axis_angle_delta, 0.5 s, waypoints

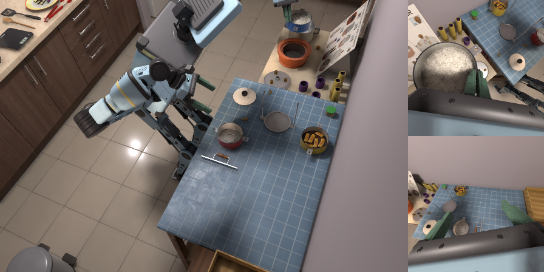R 379 -310 453, 78 17 -60, 30 -95 12, 110. L 469 437 280, 37 -43 -82, -75 -66 1, 4. Base. Camera 764 -1016 1376, -30 49 -82, 91 41 -9

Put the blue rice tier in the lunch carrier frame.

right position: 0.0 0.0 0.1; rotation: 0.11 -0.99 0.12 0.1
left position: 1.9 -5.9 1.6; rotation: 0.01 -0.04 -1.00 13.9; gripper: 0.0
base: 0.0 0.0 0.0
